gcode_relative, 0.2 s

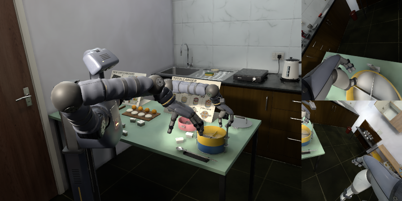R 463 -271 323, 0 0 -100, 100 0 0, 96, tips 15 -12 123, 21 106 124, 4 106 125, -13 107 122, -28 104 102. L 698 162 133, -18 -4 -98, -95 -24 18, 20, tips 15 -30 124, 23 -64 125, 7 -64 125, -10 -41 65, -21 -39 58. Base. Camera 440 -1147 764, -11 94 -33, 99 9 -7

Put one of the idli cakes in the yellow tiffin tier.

T2 G91 G1 X-29.5 Y25.2 Z9.3 A0.4 B-0.6 C-5.6 S19.3
T2 M100 (ring) 0.0 1.0 0.9
